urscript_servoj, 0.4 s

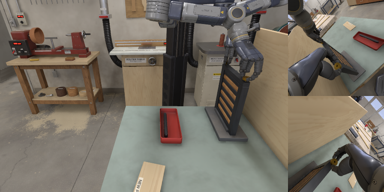R joints 38 100 -97 94 64 -68 72, 573 -149 315, 0 1 -100, 99 -13 0, 19, tips 15 28 124, 24 63 125, 6 62 125, -10 43 56, -22 42 51. L joints 22 106 -97 117 68 -55 64, 380 -40 314, 0 0 -100, -73 69 0, 19, tips 16 -28 124, 24 -61 125, 6 -62 125, -10 -43 55, -22 -42 51. Torso joints 691. Base. Camera 974 -790 578, -80 37 -47, 44 90 -3
servoj([0.6548, 1.7397, -1.6849, 1.6392, 1.1192, -1.1845, 1.2591]) # right
rq_move(204) # right
set_thumb([0.015, 0.028, 0.124]) # right
set_index([0.024, 0.063, 0.125]) # right
set_middle([0.006, 0.062, 0.125]) # right
set_ring([-0.010, 0.043, 0.056]) # right
set_little([-0.022, 0.042, 0.051]) # right
servoj([0.3900, 1.8563, -1.7014, 2.0498, 1.1815, -0.9621, 1.1142]) # left
rq_move(206) # left
set_thumb([0.016, -0.028, 0.124]) # left
set_index([0.024, -0.061, 0.125]) # left
set_middle([0.006, -0.062, 0.125]) # left
set_ring([-0.010, -0.043, 0.055]) # left
set_little([-0.022, -0.042, 0.051]) # left
set_torso([0.691])
set_base([0.000, 0.000, 0.0000])

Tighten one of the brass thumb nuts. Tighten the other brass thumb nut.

servoj([0.4750, 1.7407, -1.7010, 1.5325, 1.1006, -1.5101, 1.7074]) # right
rq_move(244) # right
set_thumb([0.017, 0.047, 0.118]) # right
set_index([0.022, 0.054, 0.122]) # right
set_middle([0.006, 0.055, 0.122]) # right
set_little([-0.021, 0.042, 0.051]) # right
servoj([0.4972, 1.7787, -1.6715, 1.9438, 1.5577, -0.7708, 0.2839]) # left
rq_move(245) # left
set_thumb([0.017, -0.047, 0.118]) # left
set_index([0.022, -0.051, 0.122]) # left
set_middle([0.006, -0.054, 0.121]) # left
set_ring([-0.010, -0.043, 0.056]) # left
set_little([-0.022, -0.041, 0.051]) # left
set_base([0.000, 0.000, 0.0002])
